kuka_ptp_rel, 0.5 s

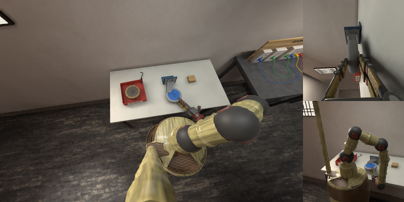R joints 65 24 83 80 -107 -88 -97, 356 -75 877, 74 67 -1, -1 0 -100, 38. Torso joints 266. Camera 30 185 1732, 36 -1 -93, -3 -100 0

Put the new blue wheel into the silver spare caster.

PTP_REL {A1 -2.27, A2 0.22, A3 0.30, A4 -0.07, A5 2.25, A6 -0.50, A7 -0.76}
GRIP(0.4)
